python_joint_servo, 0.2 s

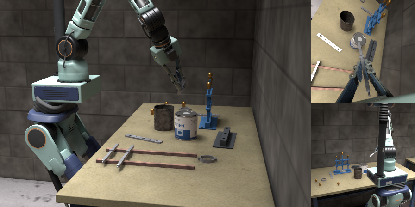R joints 13 28 -26 102 49 63 -6, 517 -154 269, 31 41 -86, 77 43 48, 9. Torso joints 347. Base. Camera 665 -1611 533, -16 96 -23, 99 16 0
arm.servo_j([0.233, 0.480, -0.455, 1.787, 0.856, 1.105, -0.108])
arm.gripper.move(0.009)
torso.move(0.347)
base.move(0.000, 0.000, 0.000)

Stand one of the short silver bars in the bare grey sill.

arm.servo_j([0.157, 0.410, -0.423, 1.841, 0.862, 0.968, -0.170])
arm.gripper.move(0.000)
